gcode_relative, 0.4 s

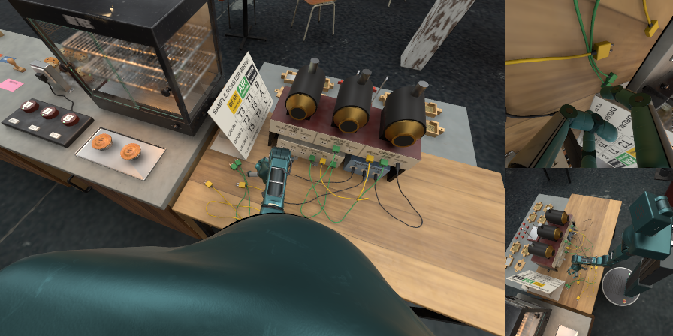R 511 148 54, 27 60 -75, 30 69 66, 42, tips 0 29 107, 26 15 152, -26 15 152. Base. Head 19 60. Camera 93 22 852, 47 16 -87, 33 -94 0

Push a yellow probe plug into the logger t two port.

G91 G1 X-36.9 Y17.2 Z0.3 A-2.7 B0.9 C21.2 S42.2
